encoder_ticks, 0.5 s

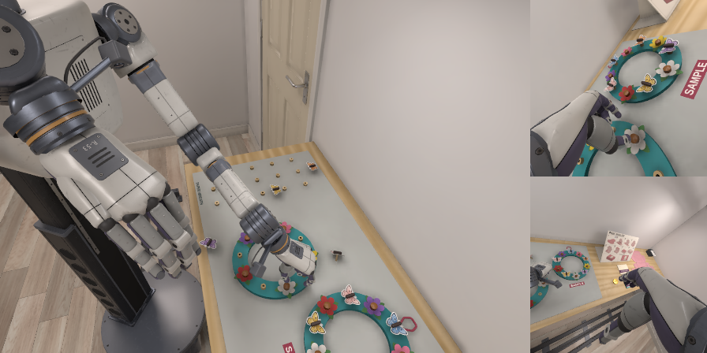R joints 95 58 -67 132 -107 105 -101, 451 -221 505, 0 0 -100, 98 -21 0, 96, tips 15 -12 123, 21 106 124, 4 106 125, -13 107 122, -28 104 102. L joints 31 0 -44 65 -7 -64 52, 612 5 64, -1 0 -100, -100 -10 1, 22, tips 16 -21 125, 16 -72 126, 6 -44 75, -10 -40 66, -21 -39 59. Torso joints 890. Base. Camera 649 -390 800, -22 70 -68, 95 30 0
3125,2710,1289,3552,825,3237,900,96,15,-12,123,21,106,124,4,106,125,-13,107,122,-28,104,102,2399,2044,1544,2789,1966,1323,2641,22,16,-21,125,16,-72,126,6,-44,75,-10,-40,66,-21,-39,59,890,0,0,2048

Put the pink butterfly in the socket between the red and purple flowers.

3125,2711,1290,3551,826,3237,899,96,15,-12,123,21,106,124,4,106,125,-13,107,122,-28,104,102,2423,2137,1670,2791,2195,1380,2564,22,16,-20,125,15,-73,126,6,-44,74,-10,-40,66,-21,-39,59,890,0,0,2048
